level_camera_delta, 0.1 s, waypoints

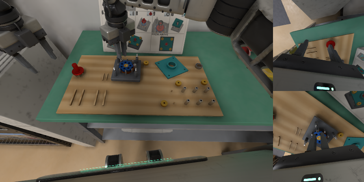R -61 301 388, 0 100 0, 75 0 66, 15. L -317 263 295, -1 100 0, 44 0 90, 67. Base. Head -6 56. Camera 390, 0 83 56, 100 0 0

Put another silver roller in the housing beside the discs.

R550490470500501501509 L501500500499500500499 B500500500 E498498
